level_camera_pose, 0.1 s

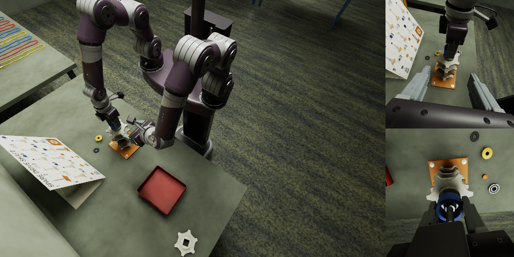R -356 767 489, 0 100 0, -85 0 52, 47. L -224 666 392, -66 58 48, 59 1 81, 71. Base. Camera 1001, 4 85 52, 100 -4 0
R411692372500600500415500552047 L444667348434558548559501581071 B500500500

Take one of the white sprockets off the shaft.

R411683372500600501415500552037
